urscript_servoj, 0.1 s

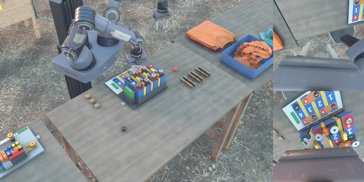R joints -8 34 20 108 -37 54 -88, 410 -74 153, 0 1 -100, 66 75 0, 26. L joints 36 8 26 111 -27 61 -37, 371 330 217, 0 0 -100, -63 -77 0, 58. Torso joints 585. Base. Camera 992 -1107 1213, -34 60 -72, 87 49 0
servoj([-0.1323, 0.5953, 0.3504, 1.8937, -0.6390, 0.9458, -1.5353]) # right
rq_move(195) # right
servoj([0.6274, 0.1347, 0.4536, 1.9368, -0.4664, 1.0654, -0.6420]) # left
rq_move(121) # left
set_torso([0.585])
set_base([0.000, 0.000, 0.0000])

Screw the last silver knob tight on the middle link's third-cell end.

servoj([-0.2193, 0.5821, 0.2387, 1.8941, -0.5757, 0.9146, -1.0908]) # right
rq_move(254) # right
set_base([0.000, 0.000, 0.0005])
